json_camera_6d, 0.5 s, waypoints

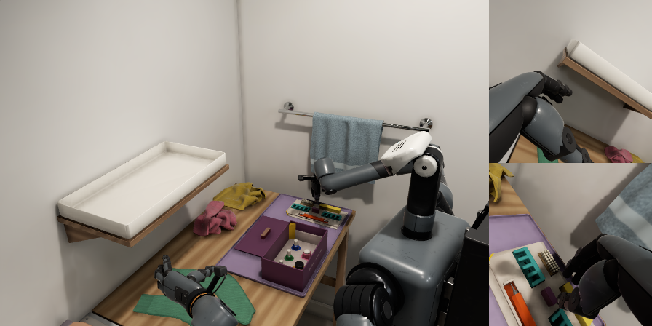R 301 142 1716, 6 88 47, 6 -48 88, 23, tips 17 27 123, 25 66 125, 6 66 124, -13 40 67. L -139 255 1011, 10 -16 98, 99 10 -9, 96, tips 17 13 122, 29 -106 123, 6 -107 125, -18 -107 121. Base. Camera 974, -4 -90 -43
{"right": {"position": [0.301, 0.142, 1.716], "rotation": [-0.996, 0.027, 0.082, 0.059, -0.477, 0.877], "gripper": 0.023, "thumb": [0.017, 0.027, 0.123], "index": [0.025, 0.066, 0.125], "middle": [0.006, 0.066, 0.124], "ring": [-0.013, 0.040, 0.067]}, "left": {"position": [-0.139, 0.255, 1.011], "rotation": [0.087, -0.981, -0.172, 0.991, 0.104, -0.087], "gripper": 0.096, "thumb": [0.017, 0.013, 0.122], "index": [0.029, -0.106, 0.123], "middle": [0.006, -0.107, 0.125], "ring": [-0.018, -0.107, 0.121]}, "base": [0.000, 0.000, 0.000]}

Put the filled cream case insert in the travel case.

{"right": {"position": [0.302, 0.158, 1.725], "rotation": [-0.910, -0.141, 0.389, 0.411, -0.422, 0.808], "gripper": 0.022, "thumb": [0.017, 0.027, 0.123], "index": [0.025, 0.066, 0.124], "middle": [0.006, 0.066, 0.124], "ring": [-0.013, 0.040, 0.066]}, "left": {"position": [-0.139, 0.255, 1.011], "rotation": [0.087, -0.981, -0.172, 0.991, 0.104, -0.087], "gripper": 0.096, "thumb": [0.017, 0.013, 0.122], "index": [0.029, -0.106, 0.124], "middle": [0.006, -0.107, 0.125], "ring": [-0.018, -0.107, 0.121]}, "base": [0.000, 0.000, 0.000]}
